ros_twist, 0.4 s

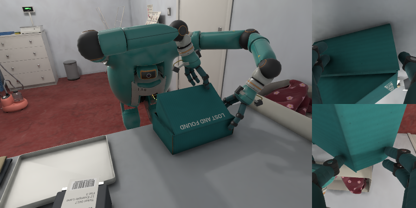R 429 133 950, 6 42 -90, -100 -4 -9, 63, tips 0 -40 145, 12 41 146, -12 39 146. L 542 185 836, -19 -53 -83, 94 -34 0, 116, tips 0 67 146, 12 -66 146, -12 -66 147. Base. Camera 1058 -284 1238, -84 29 -46, 34 94 -4

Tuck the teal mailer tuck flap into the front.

right_twist: {linear: {x: 0.046, y: 0.002, z: -0.038}, angular: {x: 0.02, y: -0.30, z: 0.00}}
right_gripper: {position: 0.062}
right_thumb: {thumb_x: 0.000, thumb_y: 0.000, thumb_z: 0.000}
right_index: {index_x: 0.000, index_y: -0.005, index_z: 0.001}
right_middle: {middle_x: 0.000, middle_y: 0.000, middle_z: 0.000}
left_twist: {linear: {x: -0.006, y: 0.004, z: 0.001}, angular: {x: 0.00, y: 0.00, z: 0.03}}
left_gripper: {position: 0.116}
left_thumb: {thumb_x: 0.000, thumb_y: 0.000, thumb_z: 0.000}
left_index: {index_x: 0.000, index_y: 0.000, index_z: 0.000}
left_middle: {middle_x: 0.000, middle_y: 0.000, middle_z: 0.000}
cmd_vel: {linear: {x: 0.000, y: 0.000}, angular: {z: 0.000}}
